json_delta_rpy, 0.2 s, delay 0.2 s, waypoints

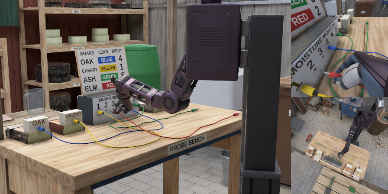R 492 -474 66, 65 -17 -74, -51 -82 -26, 3, tips 13 28 104, 13 50 106, 5 38 53, -9 37 47, -18 35 42. Base. Camera -19 1269 478, 21 -96 -19, -98 -21 0

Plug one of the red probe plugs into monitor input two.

{"arm": {"position": {"x": 9.6, "y": -5.7, "z": -0.5}, "rotation": {"roll": 0.8, "pitch": 1.2, "yaw": -1.0}, "grip": 0.00, "thumb": {"thumb_x": 1.4, "thumb_y": 11.7, "thumb_z": -4.0}, "index": {"index_x": 2.2, "index_y": -12.7, "index_z": -5.1}, "middle": {"middle_x": 0.0, "middle_y": 0.1, "middle_z": -0.6}, "ring": {"ring_x": -0.1, "ring_y": 0.2, "ring_z": -0.3}, "little": {"little_x": 0.6, "little_y": -0.7, "little_z": 0.7}}, "base": {"forward": 0.0, "left": 0.1, "turn_left": 0.0}}
